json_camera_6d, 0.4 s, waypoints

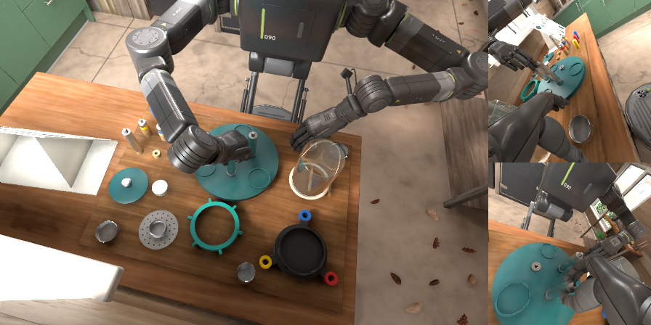R -38 -13 706, -1 45 90, 70 -63 33, 19, tips 15 30 125, 24 64 126, 6 64 126, -10 40 66, -22 39 60. L 209 -77 816, -1 45 89, 98 -17 10, 96, tips 15 12 123, 21 -106 124, 4 -106 125, -13 -107 122, -28 -104 102. Base. Camera 755, 1 -45 -89
{"right": {"position": [-0.038, -0.013, 0.706], "rotation": [-0.712, -0.632, 0.305, 0.702, -0.634, 0.325], "gripper": 0.019, "thumb": [0.015, 0.030, 0.125], "index": [0.024, 0.064, 0.126], "middle": [0.006, 0.064, 0.126], "ring": [-0.010, 0.040, 0.066], "little": [-0.022, 0.039, 0.060]}, "left": {"position": [0.209, -0.077, 0.816], "rotation": [-0.191, -0.879, 0.438, 0.981, -0.165, 0.097], "gripper": 0.096, "thumb": [0.015, 0.012, 0.123], "index": [0.021, -0.106, 0.124], "middle": [0.004, -0.106, 0.125], "ring": [-0.013, -0.107, 0.122], "little": [-0.028, -0.104, 0.102]}, "base": [0.000, 0.000, 0.000]}

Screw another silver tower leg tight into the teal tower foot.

{"right": {"position": [-0.039, -0.013, 0.706], "rotation": [-0.190, -0.878, 0.439, 0.982, -0.163, 0.097], "gripper": 0.001, "thumb": [0.018, 0.055, 0.115], "index": [0.022, 0.050, 0.121], "middle": [0.006, 0.051, 0.120], "ring": [-0.010, 0.040, 0.063], "little": [-0.021, 0.040, 0.056]}, "left": {"position": [0.209, -0.077, 0.816], "rotation": [-0.191, -0.878, 0.438, 0.981, -0.165, 0.096], "gripper": 0.096, "thumb": [0.015, 0.012, 0.123], "index": [0.021, -0.106, 0.124], "middle": [0.004, -0.106, 0.125], "ring": [-0.013, -0.107, 0.122], "little": [-0.028, -0.104, 0.102]}, "base": [0.000, 0.000, 0.000]}
